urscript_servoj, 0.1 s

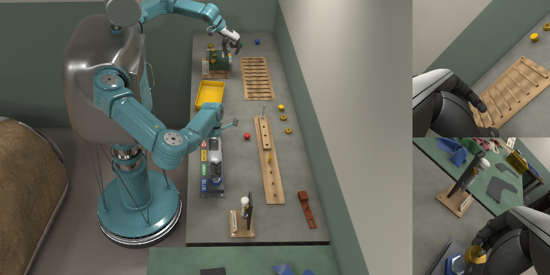R joints 84 50 -97 115 61 -113 159, 417 -320 94, 1 0 -100, -5 -100 0, 23, tips 15 27 124, 24 66 125, 6 65 126. L joints 59 72 -53 114 56 -66 41, 509 361 170, 0 0 -100, -100 0 0, 16, tips 15 -25 125, 15 -69 126, 6 -43 74. Torso joints 305. Base. Camera 384 -1195 1139, 0 71 -71, 100 -1 -1
servoj([1.4683, 0.8769, -1.6875, 2.0145, 1.0729, -1.9774, 2.7680]) # right
rq_move(194) # right
set_thumb([0.015, 0.027, 0.124]) # right
set_index([0.024, 0.066, 0.125]) # right
set_middle([0.006, 0.065, 0.126]) # right
servoj([1.0339, 1.2616, -0.9229, 1.9846, 0.9835, -1.1470, 0.7236]) # left
rq_move(212) # left
set_thumb([0.015, -0.025, 0.125]) # left
set_index([0.015, -0.069, 0.126]) # left
set_middle([0.006, -0.043, 0.074]) # left
set_torso([0.305])
set_base([0.000, 0.000, 0.0000])

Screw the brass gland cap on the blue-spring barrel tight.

servoj([1.4739, 0.8882, -1.7020, 2.0376, 1.0416, -1.9597, 2.7077]) # right
rq_move(190) # right
set_thumb([0.015, 0.026, 0.124]) # right
set_index([0.024, 0.067, 0.125]) # right
set_middle([0.006, 0.066, 0.125]) # right
servoj([1.0343, 1.2607, -0.9230, 1.9839, 0.9834, -1.1478, 0.7233]) # left
rq_move(211) # left
set_thumb([0.015, -0.024, 0.125]) # left
